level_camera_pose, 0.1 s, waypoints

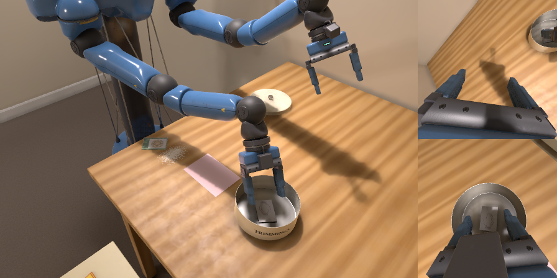R 139 608 466, 18 80 -58, -96 0 -29, 73. L 339 404 680, 35 81 -47, -89 44 10, 94. Camera 673, -1 66 75, 100 1 0
R535652366518580442404500471073 L585601420535581453411544510094

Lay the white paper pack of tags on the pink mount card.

R535662366518580442405500470073
